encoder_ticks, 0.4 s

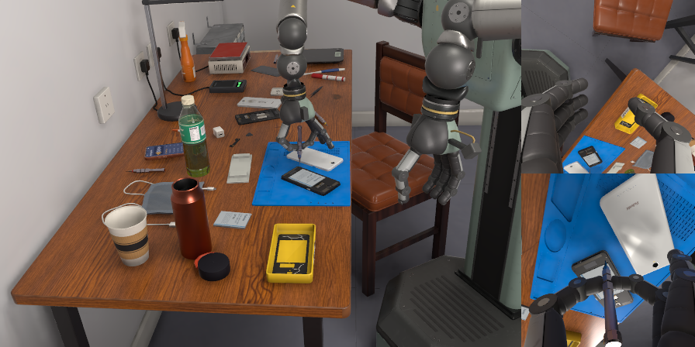R joints 115 51 -126 122 -63 7 -20, 443 -235 66, 0 10 -100, -100 2 1, 5, tips 0 -13 129, 23 81 144, 0 10 131, -23 81 144. L joints 139 55 -126 125 -76 15 -26, 472 291 216, 18 0 -98, 98 -2 18, 52, tips 0 36 145, 23 -34 146, 0 -34 146, -23 -34 146. Torso joints 629. Base. Camera 1056 971 770, -33 -80 -49, -90 42 -8
3352,2624,620,3439,1328,2124,1815,5,0,-13,129,23,81,144,0,10,131,-23,81,144,3631,2676,613,3473,1188,2219,1755,52,0,36,145,23,-34,146,0,-34,146,-23,-34,146,629,0,0,2048

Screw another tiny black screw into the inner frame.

3358,2583,603,3400,1313,2175,1219,0,0,9,112,23,82,144,0,-23,98,-23,82,144,3631,2676,613,3473,1188,2219,1755,52,0,36,145,23,-34,146,0,-34,147,-23,-34,147,629,0,0,2048
